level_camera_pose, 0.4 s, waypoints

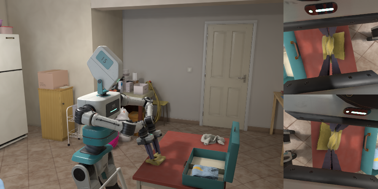R 78 837 1724, 34 94 -10, 82 -35 -45, 3. L 129 838 1809, 28 94 -21, -85 34 41, 8. Base. Camera 895, 0 21 98, 100 0 0
R519709681534594490582465455003 L532709702528594479415534541008 B500500500

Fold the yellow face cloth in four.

R515714684545588482575452454000 L530714705539588472422548540005
